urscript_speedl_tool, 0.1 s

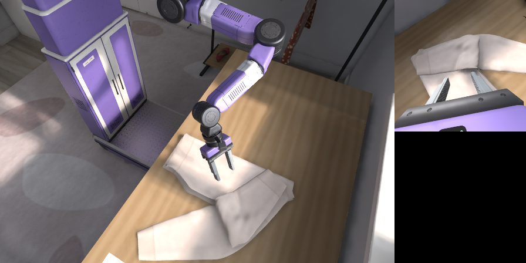R 104 881 428, 29 88 -37, -80 1 -61, 61. Camera 1016, 0 82 57, 100 0 0

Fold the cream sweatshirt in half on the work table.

speedl(in_tool([0.137, -0.174, 0.101, 0.16, 0.08, -0.27]), a=5)
rq_move(109)
